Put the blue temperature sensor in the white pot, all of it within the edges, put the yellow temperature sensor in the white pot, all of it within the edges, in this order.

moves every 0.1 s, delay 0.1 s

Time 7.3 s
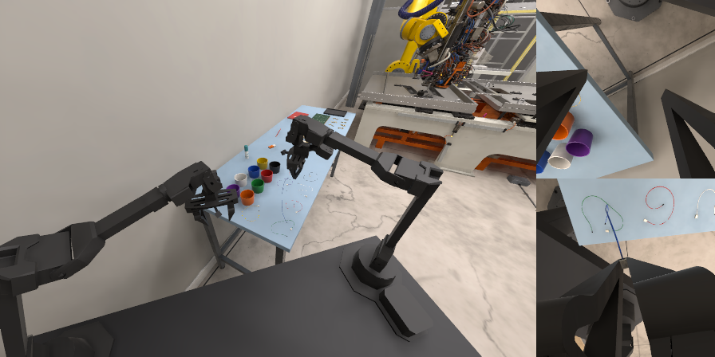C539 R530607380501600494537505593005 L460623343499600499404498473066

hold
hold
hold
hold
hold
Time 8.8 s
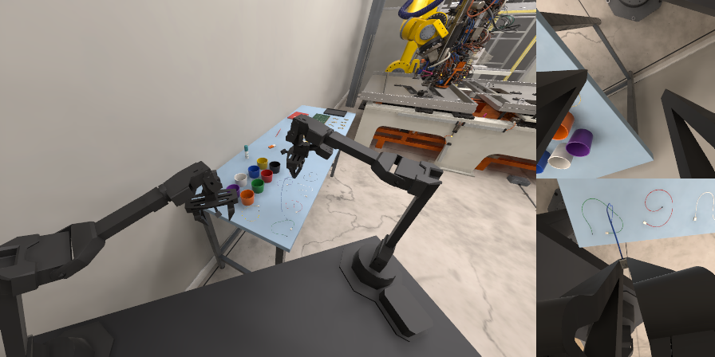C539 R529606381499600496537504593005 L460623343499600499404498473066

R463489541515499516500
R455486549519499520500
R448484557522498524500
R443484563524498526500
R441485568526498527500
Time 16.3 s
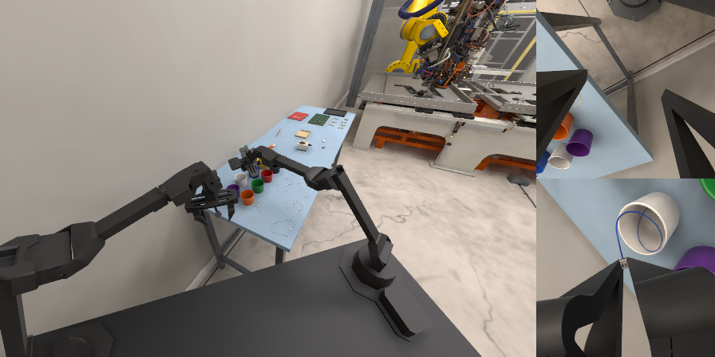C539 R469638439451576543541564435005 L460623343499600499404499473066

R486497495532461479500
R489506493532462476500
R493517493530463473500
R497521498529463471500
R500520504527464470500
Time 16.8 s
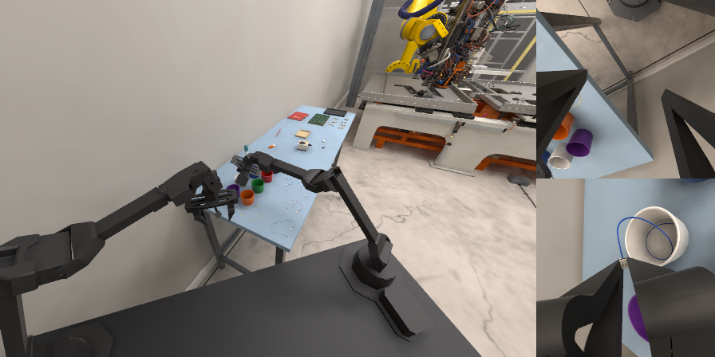C539 R466643438452574547583555499005 L460623343499600499404499473066

R503518510523467471500
R504516513519471474500
R503508512514478481500
R503502511509485488500
R502495509506492495500
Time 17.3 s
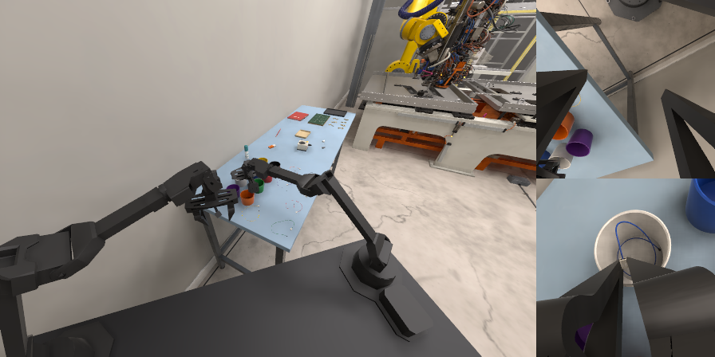C539 R467654440460578548586514548005 L460623343499600499404499473066

hold
hold
hold
hold
hold
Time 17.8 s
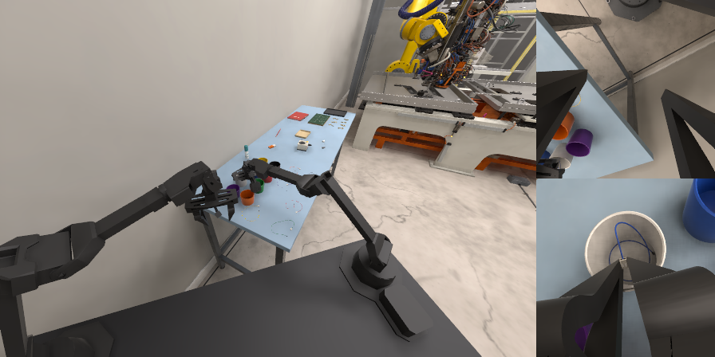C539 R468655441461579548584510553005 L460623343499600499404499473066

hold
hold
R498488504502500501510
R498488504502500501509
hold
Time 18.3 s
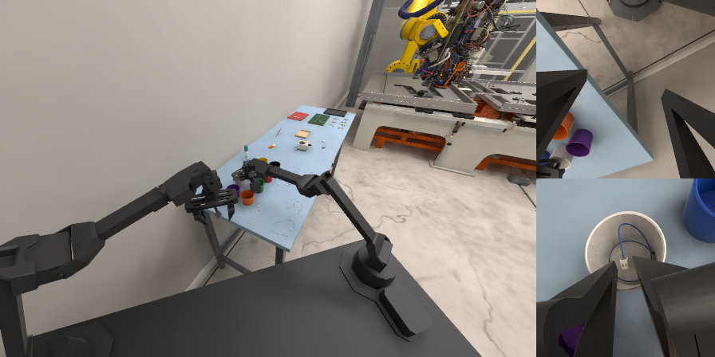C539 R468655441461579548584510553015 L460623343499600499404499473066

hold
hold
hold
hold
hold
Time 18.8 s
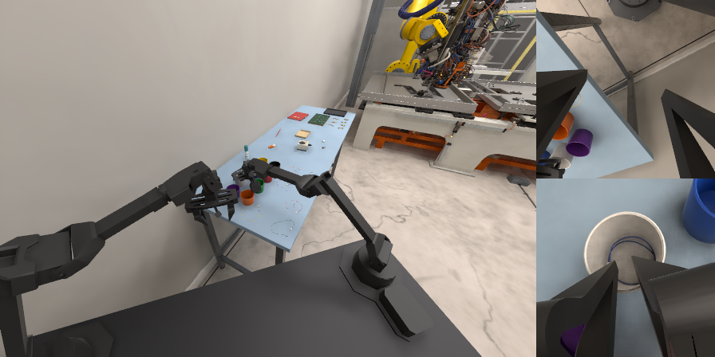C539 R468655441462579547585509553014 L460623343499600499404499473066

hold
hold
hold
hold
hold
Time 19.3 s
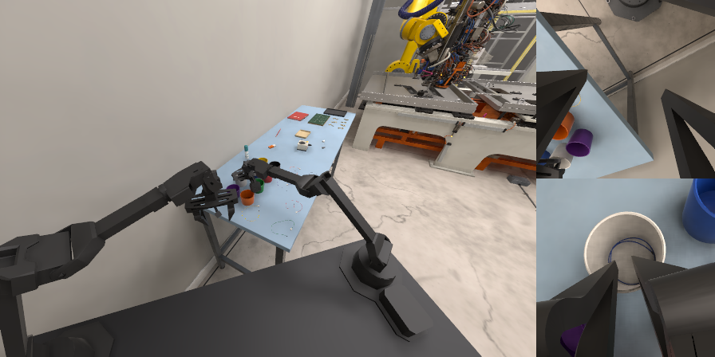C539 R468655441462579547585509553014 L460623343499600499404499473066

hold
hold
R499476501
R500463499503499503500
R501445496505499506500
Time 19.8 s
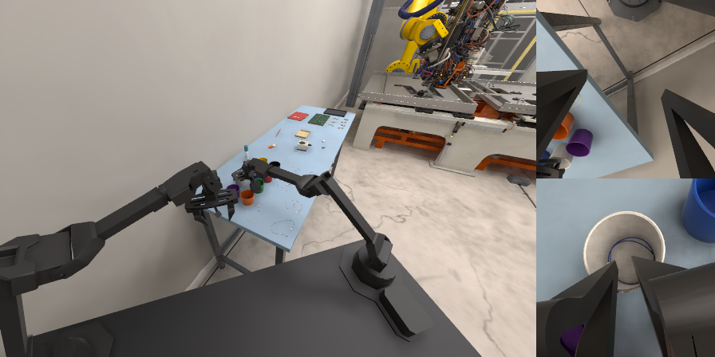C539 R468655441462580547585509552014 L460623343499600499404499473066

R502427493507501509500
R505421487502507512500
R507429481494514515500
R507448478484526519500
R507462478477536523506
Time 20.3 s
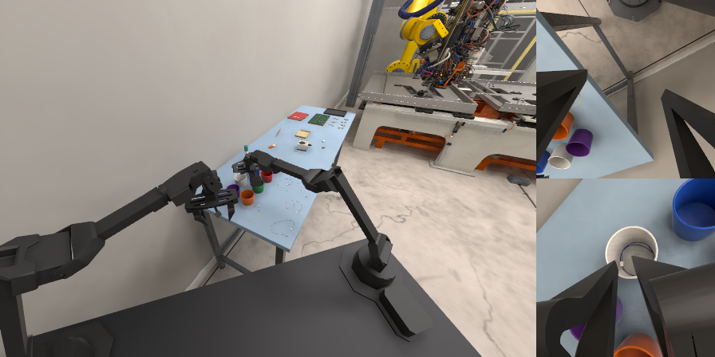C539 R470642438460577549587516547014 L460623343499600499404499473066

R507471480473545525500
R508475481471548526500
R508475481471551525500
R509475482471552525500
R509475482472554523500
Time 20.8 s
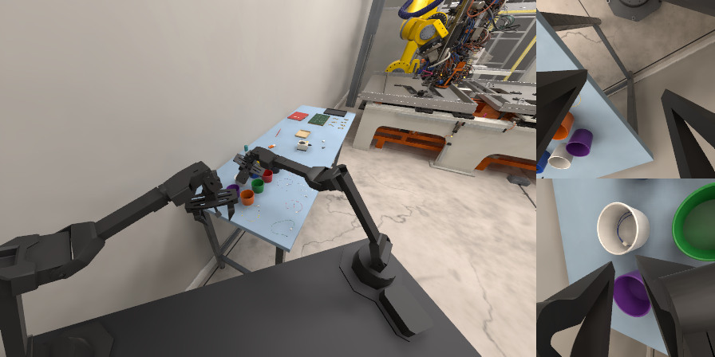C539 R474639430464584540580550466020 L460623343499600499404499473066

R508475481472554522503
R508476481473555521500
R508475481474556520500
R509475481475557518500
R510476481476558517500
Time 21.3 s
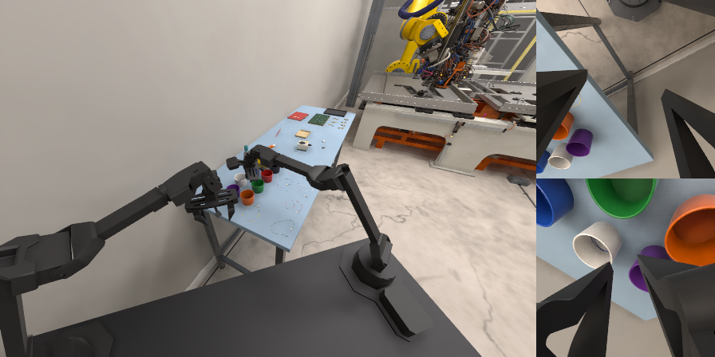C539 R478640424470591530510534407023 L460623343499600499404499473066

R510478480477558516500
R509479480478559515500
R510480480479559514500
R510480481479560514500
R511481481480560512500
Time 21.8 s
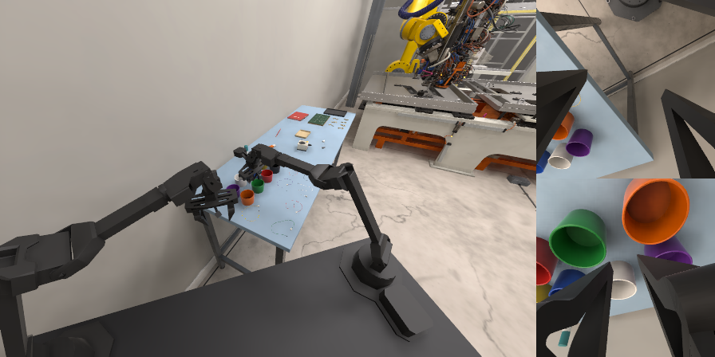C539 R482640418476595521435500424023 L460623343499600499404499473066

R511481481481561511500
R511482481481561510500
R510484481482561509500
R509487481483562508500
R509491482484562507500
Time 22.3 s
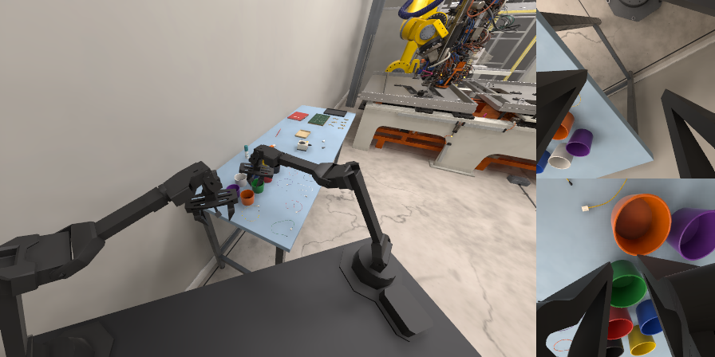C539 R487642410480597511404479517023 L460623343499600499404499473066

R508496482484562506500
R507500483485562506500
R506504484486562505500
R506507486488561504500
R505508487489555503500
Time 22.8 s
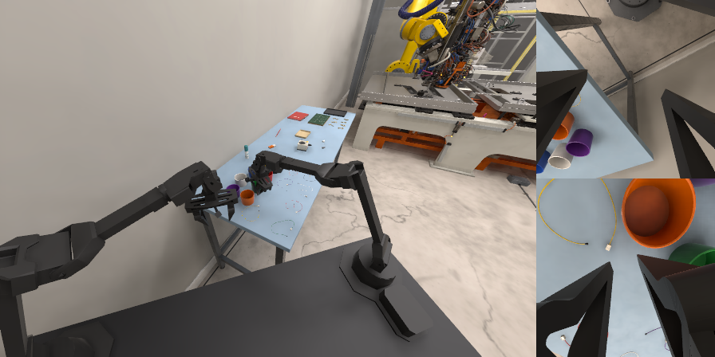C539 R491648404484599504451489587023 L460623343499600499404499473066

R502507489491547502500
R500502492494535502500
R499499494497523502500
R498496496499512502500
hold
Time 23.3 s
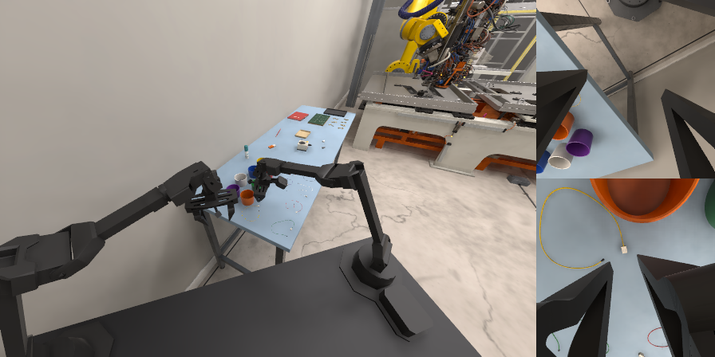C539 R493656400487599500516503599023 L460623343499600499404499473066

hold
hold
R498497500501500502495
R498505499501500501500
R498513499500501501500
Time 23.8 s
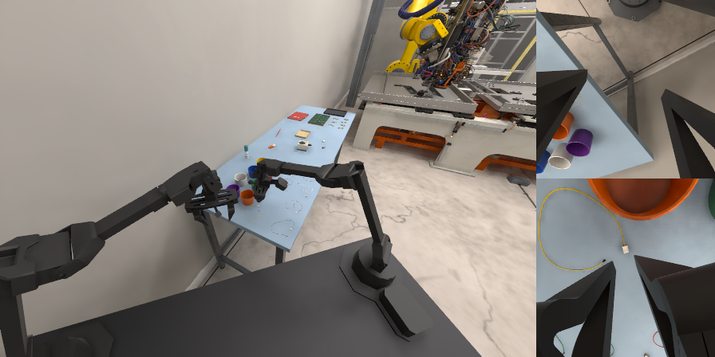C539 R493656400487599499518503598018 L460623343499600499404499473066

R498519499
R497519498
R496515499
R495509499
R495505499
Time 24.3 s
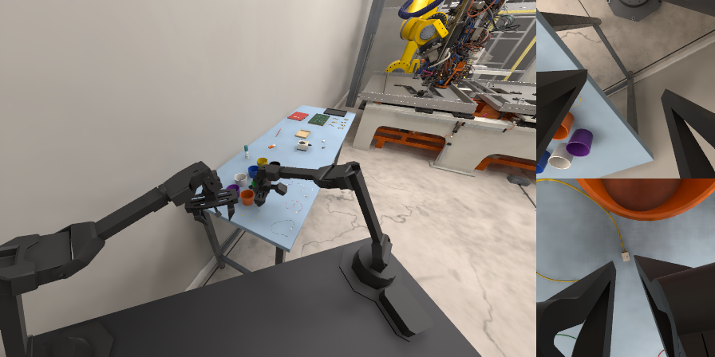C539 R493664399487599499519503598018 L460623343499600499404499473066

hold
hold
hold
hold
R497499500501500501496
R498502500501500501482
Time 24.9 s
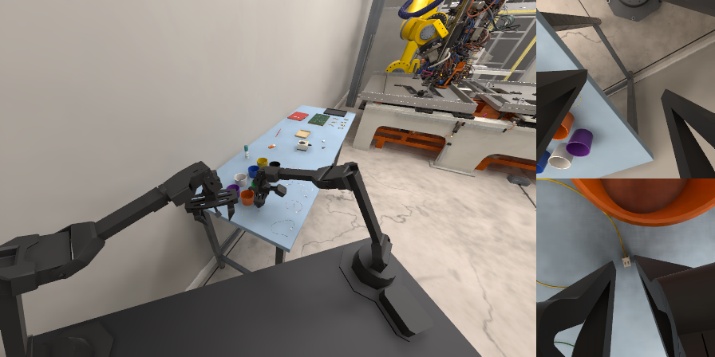C539 R493666399487599499519503598018 L460623343499600499404499473066

hold
R498500499
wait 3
R496485501501500502500
R493470502502500503500
R491456501503499504500
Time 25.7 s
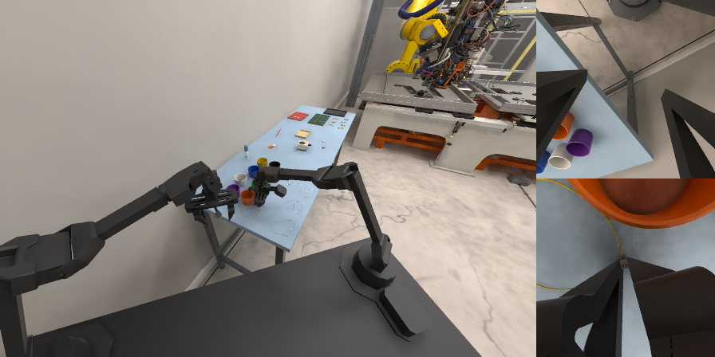C539 R493666400487599499519503598005 L460623343499600499404499473066

R489442499505498505500
R488428497508497508500
R488418495511497511500
R487411496513497513500
R485407497515497515500
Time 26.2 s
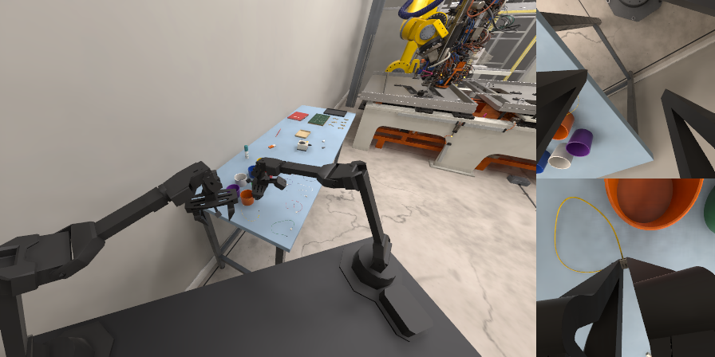C539 R490650398483598504516499599005 L460623343499600499404499473066

R483405500518498517500
R482405502520498520500
R481405507522499522500
R483408512522500523500
R485416521522501523500
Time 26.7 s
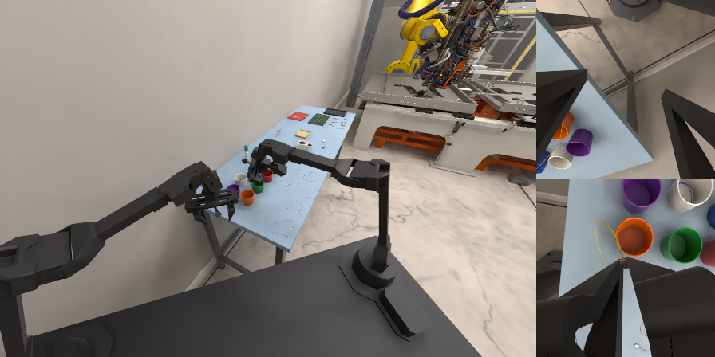C539 R485624398466592521515483597005 L460623343499600499404499473066

R487428529521502523500
R485446541519503523500
R483461553517504523500
R483469563517505524500
R482480569516506523500
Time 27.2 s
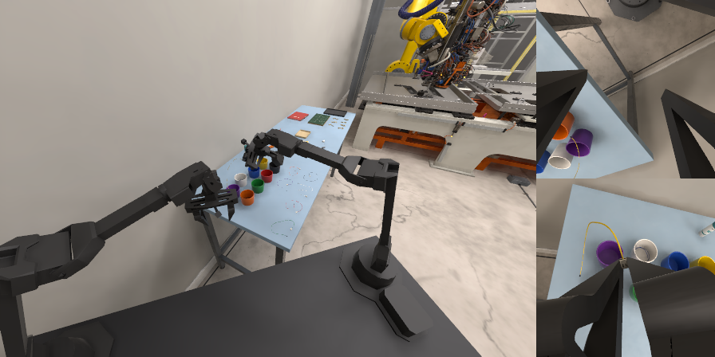C539 R477603412443569544526464590005 L460623343499600499404499473066

R484484569515506522500
R488485567514505521500
R491485561512505519500
R494485555511505517500
R496485544508504513500
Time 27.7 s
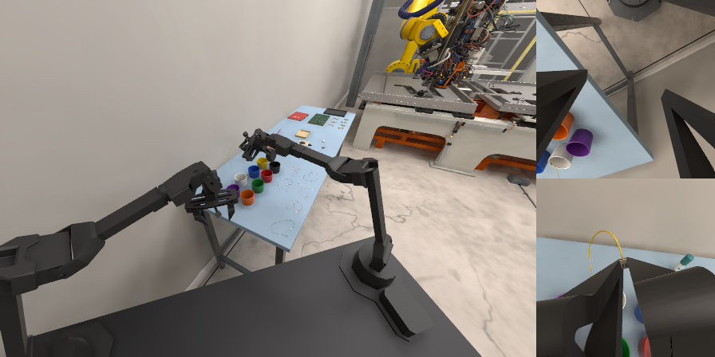C539 R472603438432545558542459581005 L460623343499600499404499473066

R497484532506502510500
R498485520
R499486512
hold
hold
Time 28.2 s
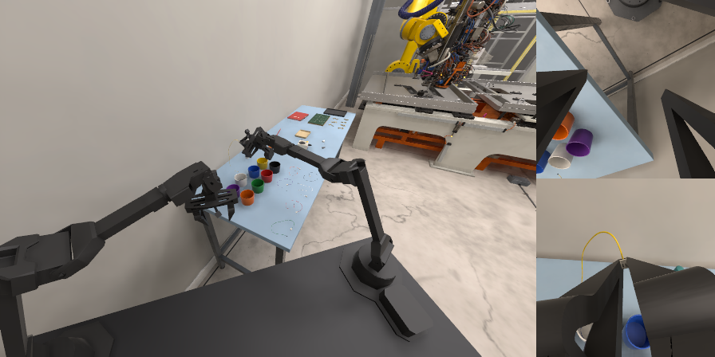C539 R471603448430537561547459578005 L460623343499600499404499473066

hold
hold
hold
hold
hold
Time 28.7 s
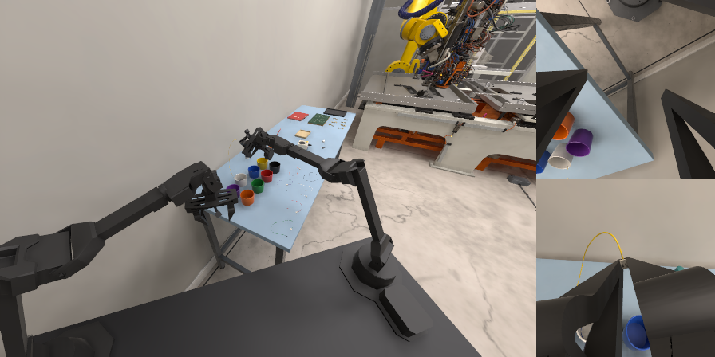C539 R471603449430536561547459578005 L460623343499600499404499473066

hold
hold
hold
hold
hold
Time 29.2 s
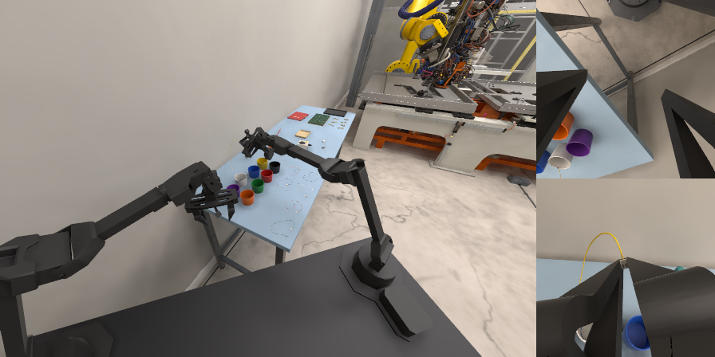C539 R471603449430536561547459578005 L460623343499600499404499473066

hold
hold
hold
hold
hold
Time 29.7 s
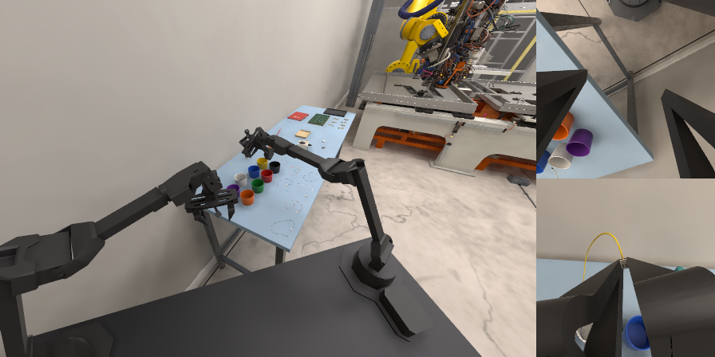C539 R471603449430536561547459578005 L460623343499600499404499473066

hold
hold
hold
hold
hold
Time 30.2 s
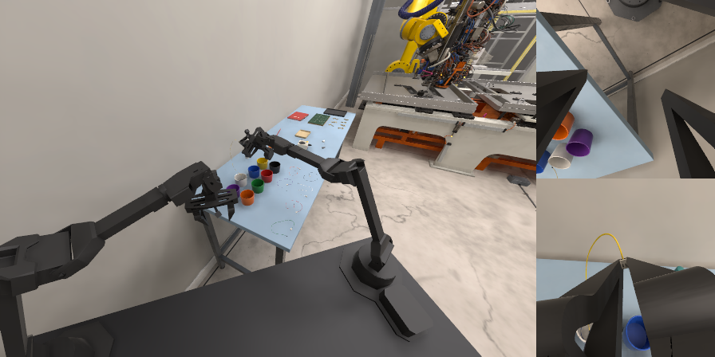C539 R471603449430536561547459578005 L460623343499600499404499473066

hold
hold
hold
hold
hold
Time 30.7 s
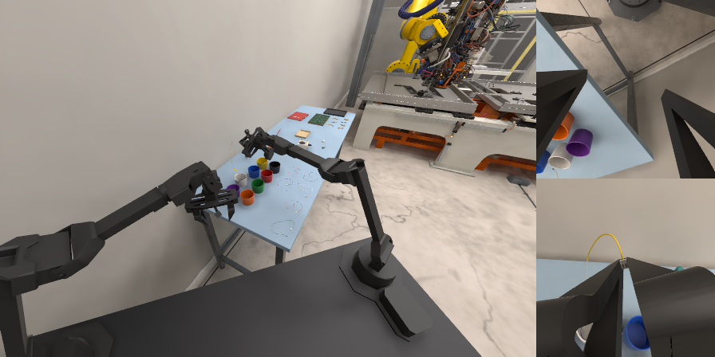C539 R471603449430536561547459578005 L460623343499600499404499473066

hold
hold
hold
R500491500
R500497498502500502500
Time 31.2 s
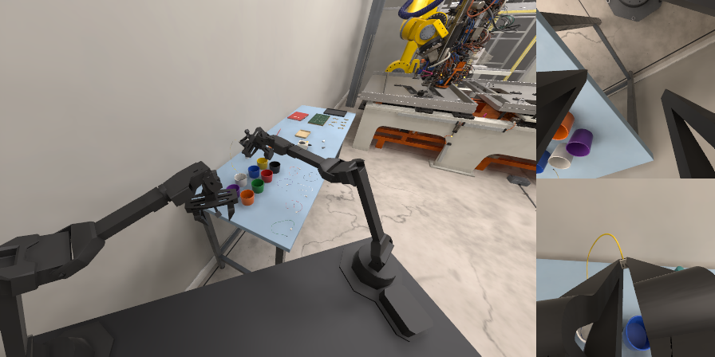C539 R471603449430536561547459578005 L460623343499600499404499473066

R504505498502501502500
R508511497503500501500
R510512496510497494500
R511507494517493486500
R507499492524488476500
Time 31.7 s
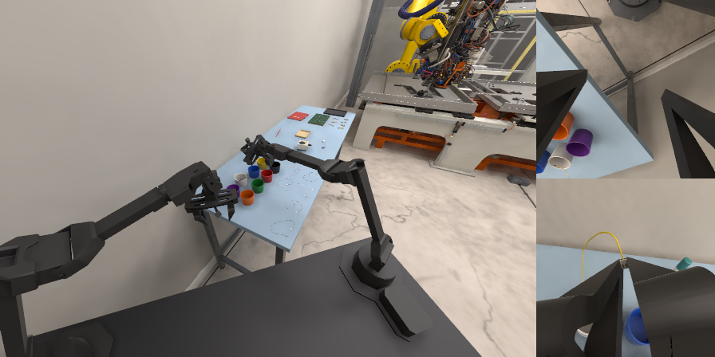C539 R472615448431539561543454578005 L460623343499600499404499473066

R501494490529483469500
R495493488531479464500
R491496486531475461500
R490497487531473461500
R492502489529472460500
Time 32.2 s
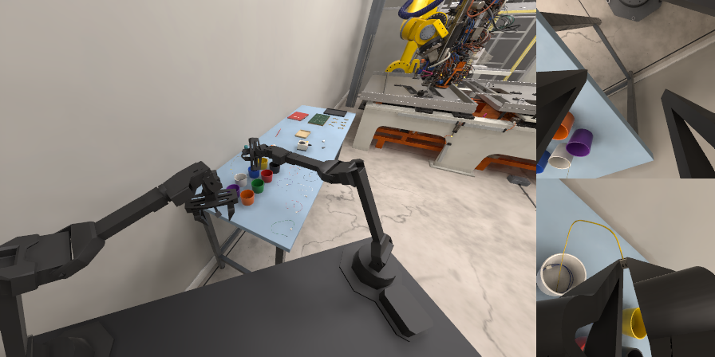C539 R472620445436548560498421561005 L460623343499600499404499473066

R495502491528471461500
R496500492528470462500
R496499492527468464500
R495499491526467465500
R496499491526466466500
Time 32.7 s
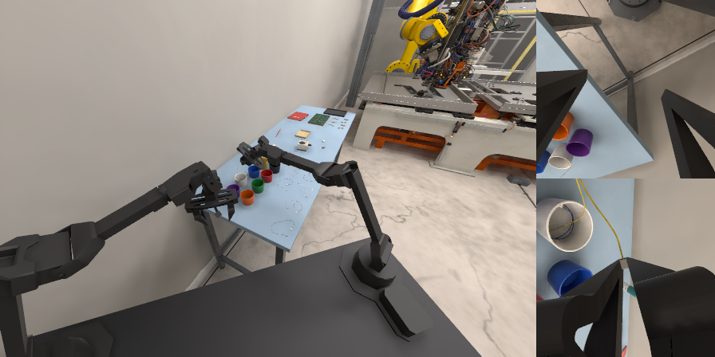C539 R471626441443562554430429507005 L460623343499600499404499473066

R497498492525465467500
R498496492525463468500
R499495493525462468500
R500494494526462470500
R500494495526462471500
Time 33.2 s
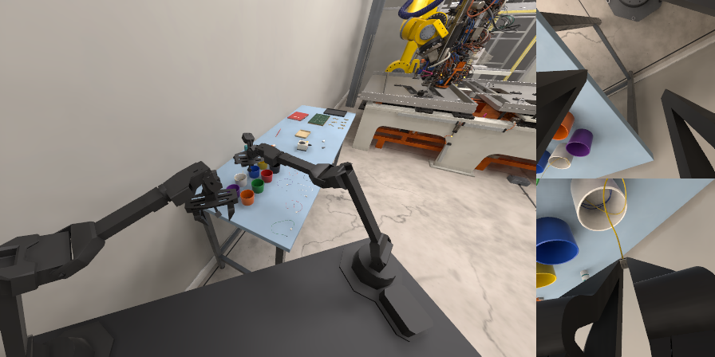C539 R471630438450572549418478447005 L460623343499600499404499473066

R500492495527461472500
R501490496528461473500
R500487497530462475500
R500485498532462476500
R499487501531461477500
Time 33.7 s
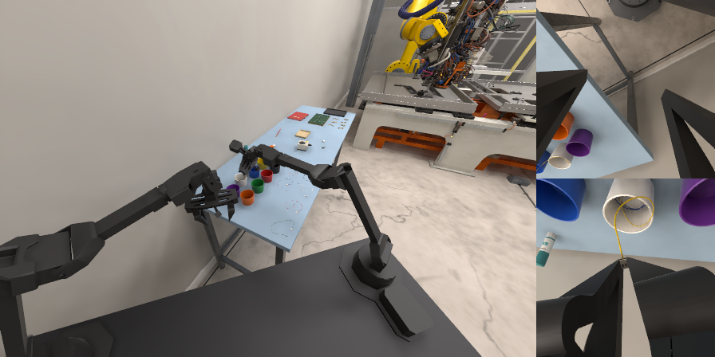C539 R472633436454574548462533413005 L460623343499600499404499473066

R497487504530460478500
R496487508528459478500
R495489512525459478500
R496492517524460476500
R498496519523461474500
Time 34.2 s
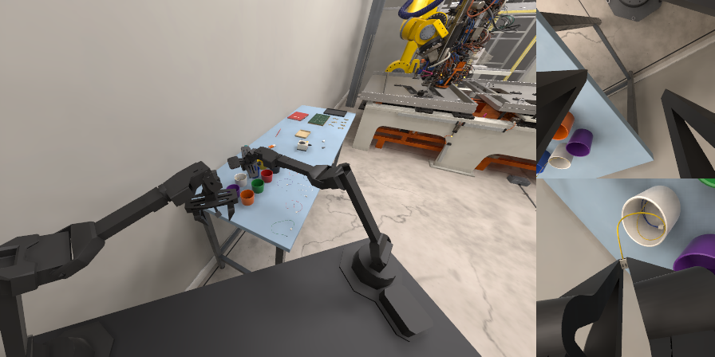C539 R470635438451573548532566432005 L460623343499600499404499473066

R498500517524460474500
R495505513524459475500
R492511508524458476500
R490516503523458479500
R488518499521460482500
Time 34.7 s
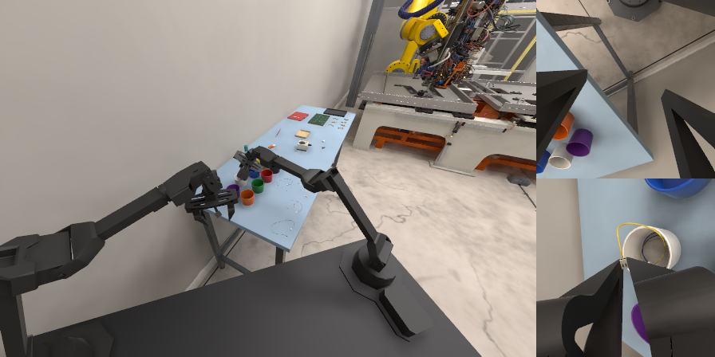C539 R469640443453577544580558484005 L460623343499600499404499473066

R488517497518463485500
R489512497514472490500
R490505498510481494500
R492497500506490499500
hold
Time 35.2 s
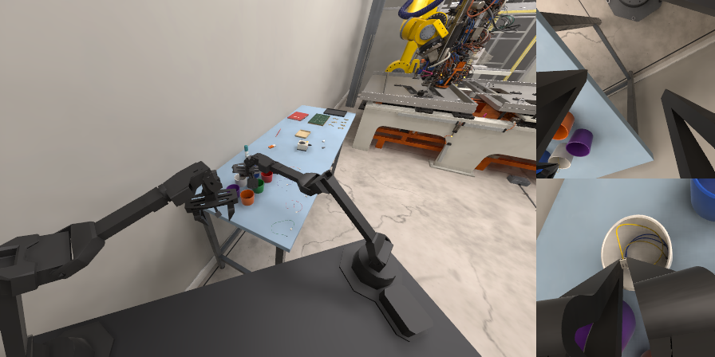C539 R466652441452579537586534538005 L460623343499600499404499473066

hold
hold
R496487501
hold
hold
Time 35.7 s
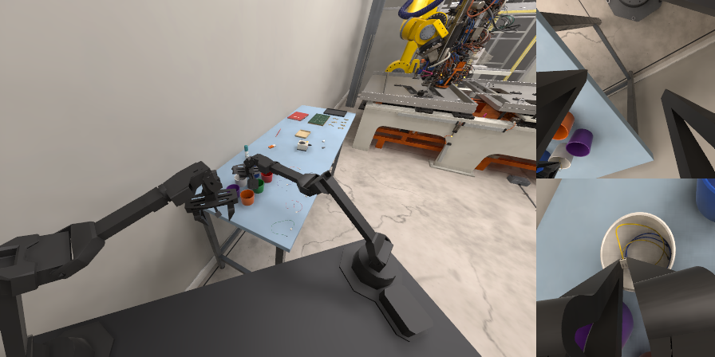C539 R466652441451579537585533540005 L460623343499600499404499473066

hold
hold
hold
R498489501504497500500
R499490502507494498500
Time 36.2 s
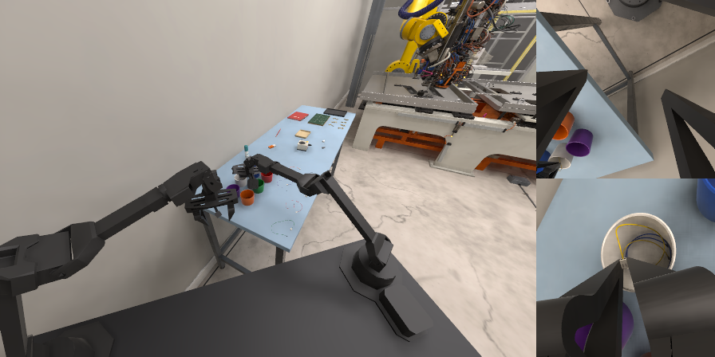C539 R466652441451579537585533540005 L460623343499600499404499473066

R499493503509492496500
R499495502509492495510
R498494501507494497509
hold
hold
